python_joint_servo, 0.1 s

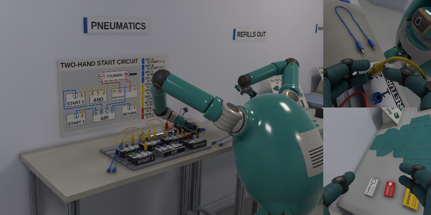R joints 159 87 -121 139 63 -113 -121, 454 -388 1075, 48 -75 -45, -87 -35 -35, 71, tips 0 -45 144, 12 43 145, -12 43 145. L joints 143 64 -140 104 7 66 167, 377 96 932, -55 -67 -50, -84 41 36, 21, tips 0 19 129, 12 -18 131, -12 -20 131. Torso joints 392. Base. Camera -859 1369 1489, 75 -62 -24, -63 -77 2
right.servo_j([2.766, 1.515, -2.109, 2.430, 1.108, -1.966, -2.108])
right.gripper.move(0.071)
right.move_thumb(0.000, -0.045, 0.144)
right.move_index(0.012, 0.043, 0.145)
right.move_middle(-0.012, 0.043, 0.145)
left.servo_j([2.494, 1.112, -2.450, 1.821, 0.122, 1.156, 2.919])
left.gripper.move(0.021)
left.move_thumb(0.000, 0.019, 0.129)
left.move_index(0.012, -0.018, 0.131)
left.move_middle(-0.012, -0.020, 0.131)
torso.move(0.392)
base.move(0.000, 0.000, 0.000)

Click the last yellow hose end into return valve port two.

right.move_thumb(0.000, -0.044, 0.144)
right.move_index(0.012, 0.043, 0.146)
right.move_middle(-0.012, 0.044, 0.146)
left.servo_j([2.515, 1.115, -2.460, 1.838, 0.112, 1.130, 2.931])
left.move_index(0.012, -0.017, 0.131)
left.move_middle(-0.012, -0.019, 0.131)
